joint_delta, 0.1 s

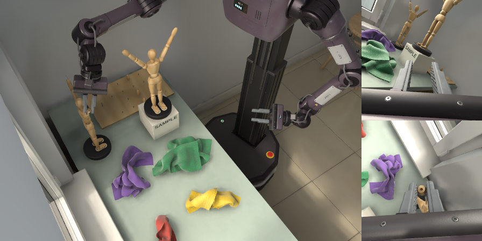R joints 72 17 -33 38 -72 -46 -151, 751 -207 1182, 42 12 -90, 74 -62 26, 15. L joints -21 38 -65 65 56 67 -108, 193 151 911, 64 -76 12, -72 -54 43, 30. Torso joints 934. Base. Camera 1091 573 2207, -41 -40 -82, -68 73 -2

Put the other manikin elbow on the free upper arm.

R503501500483504507488493 B500500500
